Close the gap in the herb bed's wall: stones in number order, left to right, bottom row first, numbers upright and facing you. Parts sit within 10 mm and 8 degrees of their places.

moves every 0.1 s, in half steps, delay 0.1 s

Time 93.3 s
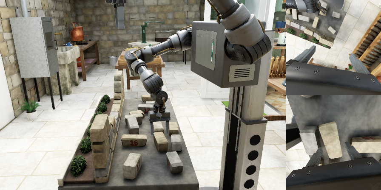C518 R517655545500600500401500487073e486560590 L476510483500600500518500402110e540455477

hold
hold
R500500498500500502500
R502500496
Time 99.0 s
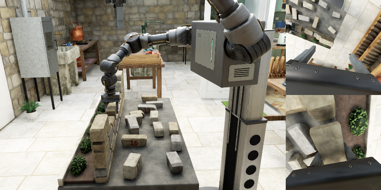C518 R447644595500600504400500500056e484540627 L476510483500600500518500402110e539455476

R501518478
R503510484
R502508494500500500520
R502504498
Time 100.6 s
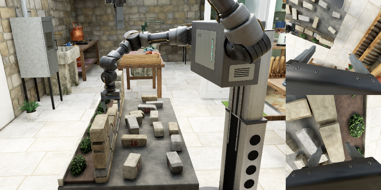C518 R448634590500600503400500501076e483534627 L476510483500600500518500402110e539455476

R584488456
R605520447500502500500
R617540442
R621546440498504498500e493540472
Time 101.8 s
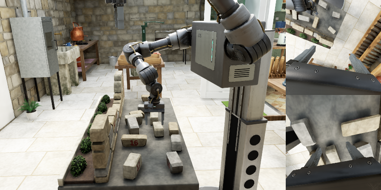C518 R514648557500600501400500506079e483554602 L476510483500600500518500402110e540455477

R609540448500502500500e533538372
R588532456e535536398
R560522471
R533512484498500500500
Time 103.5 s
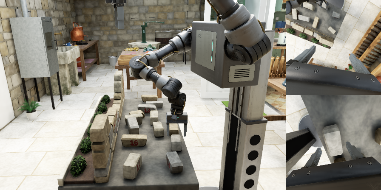C518 R540658544500600500400500507079e492567574 L476510483500600500518500402110e540456477

R496534498
R496544498500502500500
R498544498
R500544500
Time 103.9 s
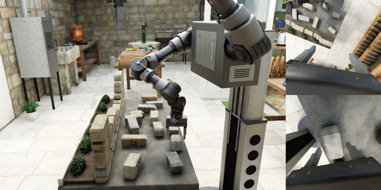C518 R540663544500600500400500508079e493571576 L476510483500600500518500402110e540456477

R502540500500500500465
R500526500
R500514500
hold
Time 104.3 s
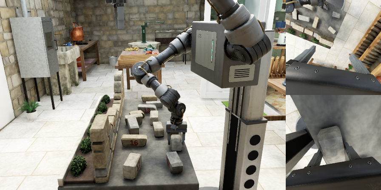C518 R539672544500600500400500508059e496576578 L476510483500600500518500402110e540456477

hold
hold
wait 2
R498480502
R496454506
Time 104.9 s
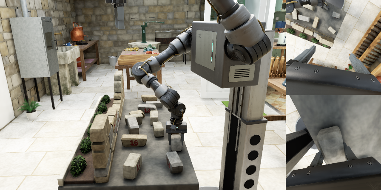C518 R539672544500600500400500508056e496576578 L476510483500600500518500402110e540456477

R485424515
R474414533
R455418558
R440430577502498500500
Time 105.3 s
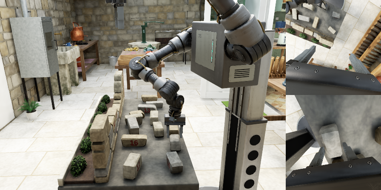C518 R537659547500600500400500508059e491567579 L476510483500600500518500402110e540456477

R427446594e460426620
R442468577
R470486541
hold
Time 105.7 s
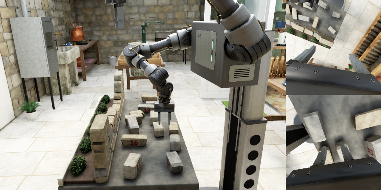C518 R524648563499600500400499508044e483553600 L476510483500600500518500402110e540455477

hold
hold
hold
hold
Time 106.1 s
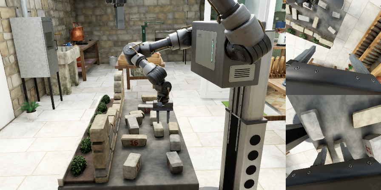C518 R523647564500600501400500507044e483553601 L476510482500600500518500402110e540456477

R511508487500500500526
R526516465
R545530438
R556538423498500500520
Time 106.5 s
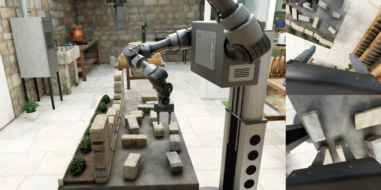C518 R525649561500600501400500507058e484555597 L476510483500600500518500402110e540456477

R556536427
R543528442
R528520463
R517512479
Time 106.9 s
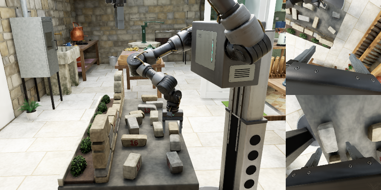C518 R536656547500600500400500507078e490564579 L476510482500600500518500402110e540456477

hold
hold
hold
R500500500
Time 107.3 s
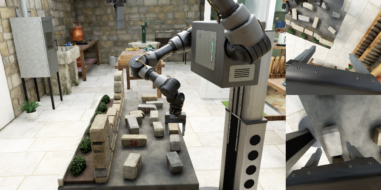C518 R538658544500600500400500507078e491566576 L476510483500600500518500402110e540456477

hold
R500510500500502500500
R500526502
R500540504500502500500
R502544502500502500500
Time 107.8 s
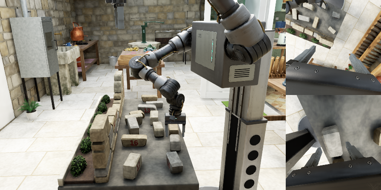C518 R538660544500600500400500508078e492568577 L476510483500600500518500402110e540456477

R500544500
R502544500
R500536500500500500466
R500522500
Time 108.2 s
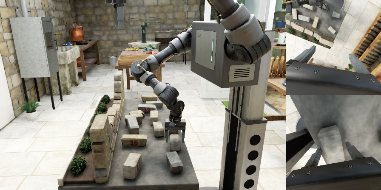C518 R538669545500600500400500509078e494575580 L476510483500600500518500402110e540456477

hold
R500502500
R500500500
hold
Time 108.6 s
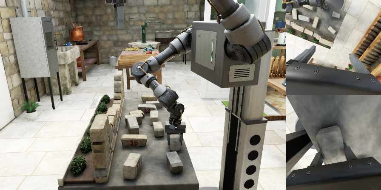C518 R538672545500600500400500509056e495577580 L476510483500600500518500402110e540456477

hold
hold
hold
R500474500e491478489
R498446502
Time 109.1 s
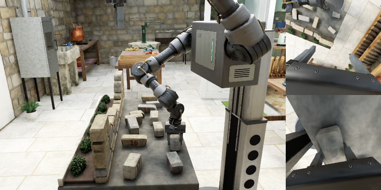C518 R538672545500600500400500509056e495577580 L476510483500600500518500402110e540456477

R492414508
R483396521
R463408548
R444438573502498500500
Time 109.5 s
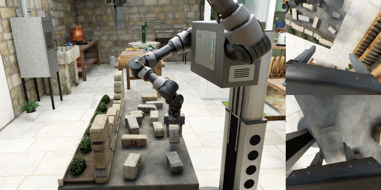C518 R536658547500600500400500509056e490566579 L476510483500600500518500402110e540456477

R427466596
R418480608500498500500e480456657
R412486616500498500500e495454672
R414488616502496500500e509452667
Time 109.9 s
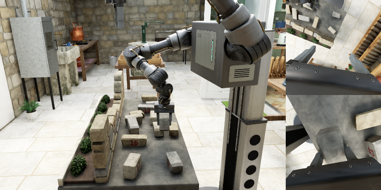C518 R523649564500600501400500508056e483555603 L476510483500600500518500402110e540456477

R414486614e526454658
R414484614502498500500e538456648
R414486614502498500500e544454626
R414486616502496502500e548458609
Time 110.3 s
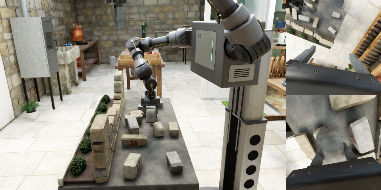C518 R505647588501600501400500506056e488546636 L476510483500600500518500402110e540455477

R412486614502496502500e549464595
R412484612502496500500e546466578
R408484605e535472554
R397482595502496502500e526486537
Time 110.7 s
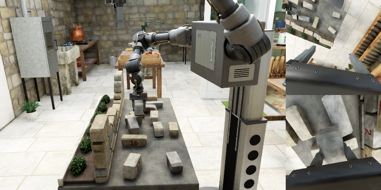C518 R487646611501600503400501503056e497539657 L476510483500600500518500402110e540455477

R382484570e504500504
R372482543e476502467 Le500500500
R381484516502498500500e461494444
R398484501
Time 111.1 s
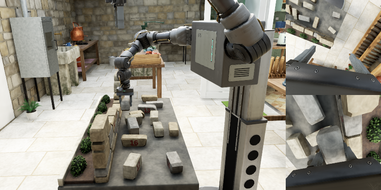C518 R463644627501600503400500502056e499538658 L476510483500600500518500402110e539455477

R432486494
R462488496
R488492499
hold
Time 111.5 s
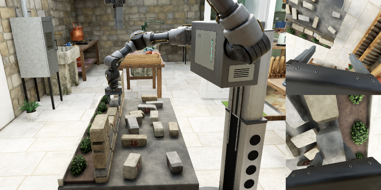C518 R447642627501600504400501501056e492538648 L476510483500600500518500402110e539455477

hold
R500494496
hold
R500500492
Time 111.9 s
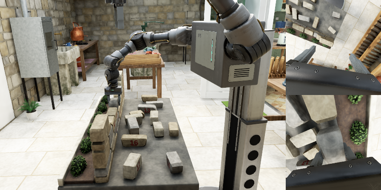C518 R447642628500600504400500501056e492538648 L476510483500600500518500402110e539455477

R501512486500498500500
R501520480
R501522476
R501516478
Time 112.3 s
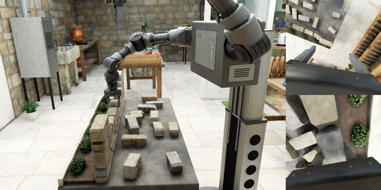C518 R447646625501600504400501500056e491540646 L476510483500600500518500402110e539455477

R503508486
R500504496500500502520
R502504498
hold
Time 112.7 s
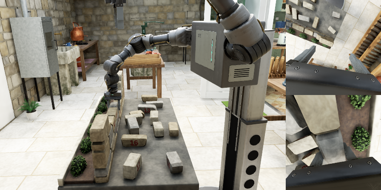C518 R447649623500600504400500500056e490542643 L476510483500600500518500402110e539455477

hold
hold
hold
hold
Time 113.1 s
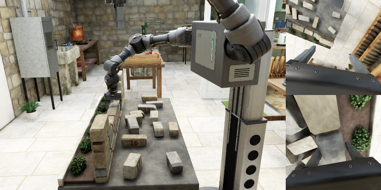C518 R447649622500600504400500500076e490543643 L476510483500600500518500402110e539455477

hold
hold
hold
R500474498
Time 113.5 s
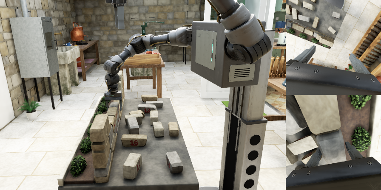C518 R447649622500600504400500500076e490543643 L476510483500600500518500402110e539455477

R500444498
R502408496
R512392493500500500503
R533404486
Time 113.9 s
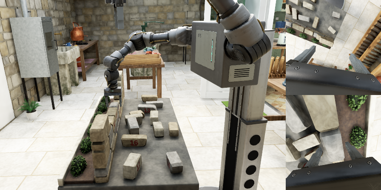C518 R447642622500600504400500500076e491536647 L476510483500600500518500402110e539455477

R561438481
R591480475500502498500
R614512468
R630532465498504498500e522516533
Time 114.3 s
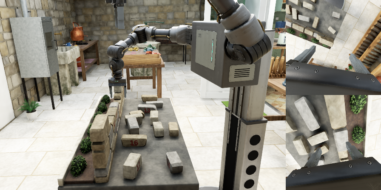C518 R458625618499600504400499500079e496528655 L476510483500600500518500402110e539455477

R634536463
R636538461498504498500
R634536461
R632538461498502500500
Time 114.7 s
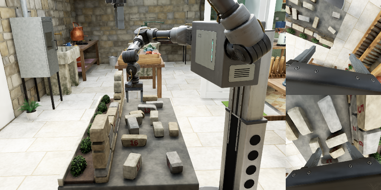C518 R485632611500600503400500503079e499533659 L476510483500600500518500402110e539455477

R632542459496502500500e486552469
R627548452496504498500
R621556446498504498500
R613564438
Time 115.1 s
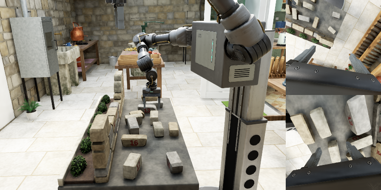C518 R512641603500600501400500505079e496544653 L476510483500600500518500402110e540456477

R605566435498502500500
R591560439
R577552452
R550534467500502500500e500552426
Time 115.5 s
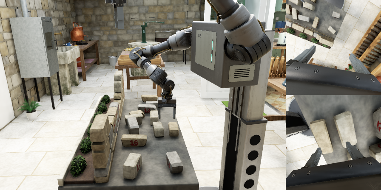C518 R534654590500600500400500506079e491565630 L476510483500600500518500402110e540456477

R529518483e502528458
R510508493e501510482
Re500504498
R500500500
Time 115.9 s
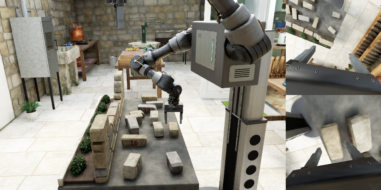C518 R541659585500600500400500507079e492573619 L476510483500600500518500402110e540455477

hold
hold
R500514500
R498530500
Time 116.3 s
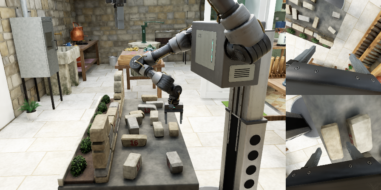C518 R541659585500600500400500507079e492573619 L476510483500600500518500402110e540456477

R500540500
R500540500498500500500
R500538500
R500536500500500500465
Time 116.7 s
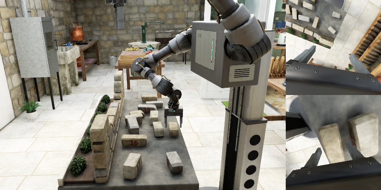C518 R541666585500600500400500507079e496578625 L476510483500600500518500402110e540456477

R502526500
R500512498
hold
R500500500
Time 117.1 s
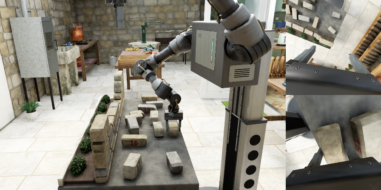C518 R541672585500600500400500507065e499581628 L476510483500600500518500402110e540456477

hold
hold
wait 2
R498478502
R496452504
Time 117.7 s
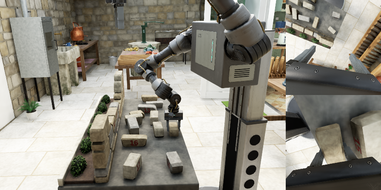C518 R541672585500600500400500507056e499581628 L476510483500600500518500402110e540456477

R485424513e462444492
R472406529e461422510
R455406548e473406557
R443420565500498500500e499398602
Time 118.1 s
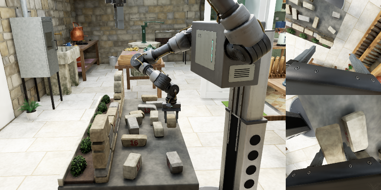C518 R537656589500600500400500507056e493571628 L476510483500600500518500402110e540456477

R428436580e529396640
R419446590500498500500e556404649
R413454596502498500500e575416642
R411460598e582426616
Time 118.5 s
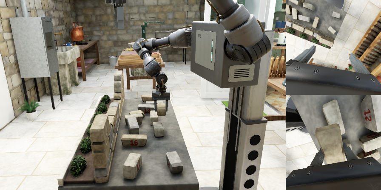C518 R522645606501600500400501505056e498551653 L476510483500600500518500402110e540456477

R409464595502498500500e577434596
R407466595502496502500
R403466591
R401468587502498502500
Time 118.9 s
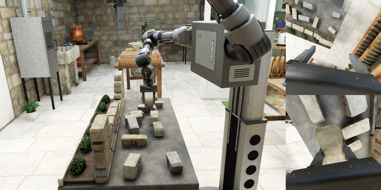C518 R503638626501600501400501504056e513538674 L476510483500600500518500402110e540456477

R394468583502498500500
R390470576504498500500
R383472564e473482481
R379476556502496502500e458482468
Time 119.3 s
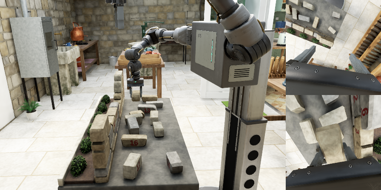C518 R481633643501600502400501502056e518533679 L476510483500600500518500402110e540456477

R373482548502496502500
R378490542
R394500533
R417510526
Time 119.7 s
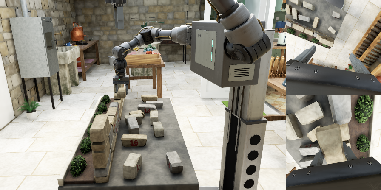C518 R456631653501600502400501501056e508532670 L476510483500600500518500402110e539455476

R453516514
R482516505
R498508500
hold
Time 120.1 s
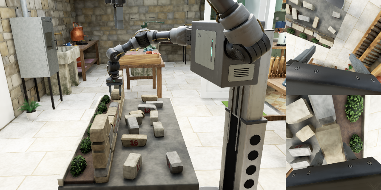C518 R447635656500600502400500501056e500535661 L476510483500600500518500402110e539455476

hold
hold
hold
hold
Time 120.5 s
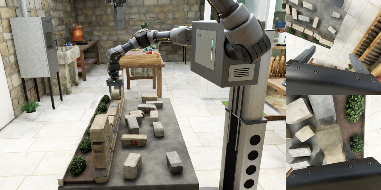C518 R447635656500600503400500501056e500536661 L476510483500600500518500402110e539455476

R502492498
R504490496
hold
hold
hold
